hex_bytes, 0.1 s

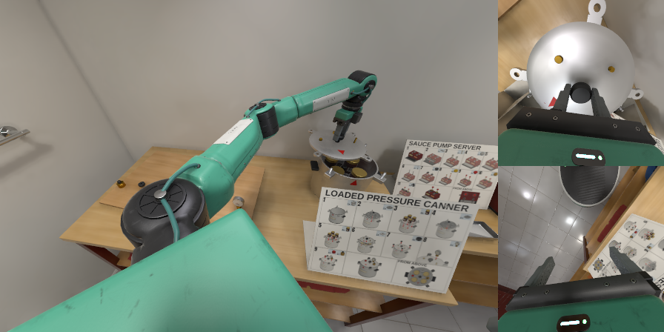R 366 307 -26, 0 100 0, -54 0 84, 110. L 384 375 616, 0 100 -1, 80 0 60, 40. Base. Head 57 41. Camera 1452, 0 66 75, 100 0 0

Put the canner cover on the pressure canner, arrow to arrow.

8008008008008008000007F580B802800800800BB3800800800800800
